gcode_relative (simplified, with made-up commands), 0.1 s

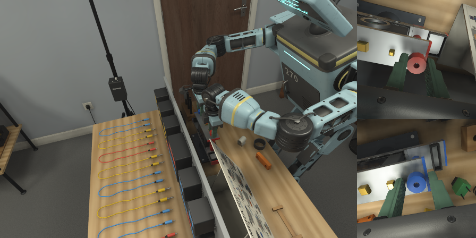R 535 -113 181, 1 0 -100, 0 -100 0, 37. L 535 57 193, 1 0 -100, 1 100 0, 27. Base. Camera 790 719 937, -12 -73 -68, -96 25 -9

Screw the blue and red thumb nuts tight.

T2 G91 G1 X-0.5 Y-0.5 Z-2.0 A0.0 B0.0 C0.0 S0.8
